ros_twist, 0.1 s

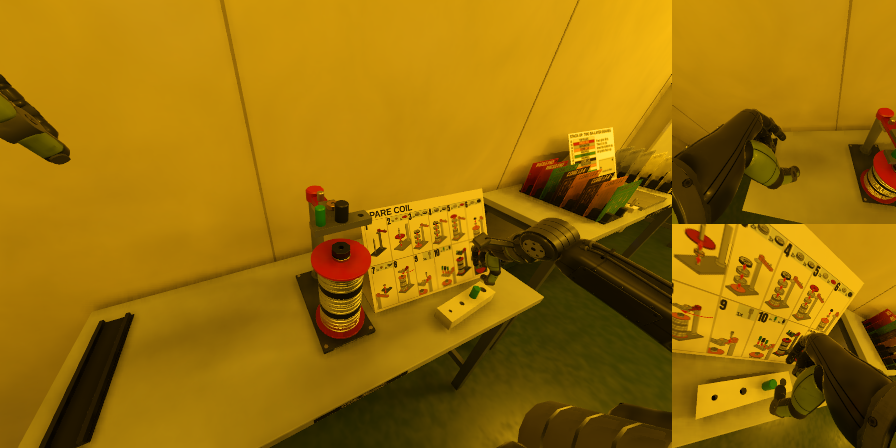R 344 -565 137, 0 1 -100, 87 -50 -1, 22, tips 16 21 107, 17 72 108, 6 43 74, -10 41 66, -22 39 60. L 359 100 550, 22 -30 -93, -90 -42 -8, 29, tips 15 -16 125, 15 -77 125, 6 -43 74, -10 -41 66, -21 -39 60. Base. Head -23 34. Camera 101 -37 587, 76 -33 -55, -40 -92 0

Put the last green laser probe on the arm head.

right_twist: {linear: {x: -0.017, y: -0.066, z: -0.146}, angular: {x: 0.00, y: 0.00, z: 0.00}}
right_gripper: {position: 0.022}
right_thumb: {thumb_x: 0.000, thumb_y: 0.000, thumb_z: 0.000}
right_index: {index_x: 0.000, index_y: 0.000, index_z: 0.000}
right_middle: {middle_x: 0.000, middle_y: 0.000, middle_z: 0.000}
right_ring: {ring_x: 0.000, ring_y: 0.000, ring_z: 0.000}
right_little: {little_x: 0.000, little_y: 0.000, little_z: 0.000}
left_twist: {linear: {x: 0.000, y: 0.000, z: 0.000}, angular: {x: 0.00, y: 0.00, z: 0.00}}
left_gripper: {position: 0.029}
left_thumb: {thumb_x: 0.000, thumb_y: 0.000, thumb_z: 0.000}
left_index: {index_x: 0.000, index_y: 0.000, index_z: 0.000}
left_middle: {middle_x: 0.000, middle_y: 0.000, middle_z: 0.000}
left_ring: {ring_x: 0.000, ring_y: 0.000, ring_z: 0.000}
left_little: {little_x: 0.000, little_y: 0.000, little_z: 0.000}
cmd_vel: {linear: {x: 0.000, y: 0.000}, angular: {z: 0.00}}
head: {pan: 0.00, tilt: 0.00}
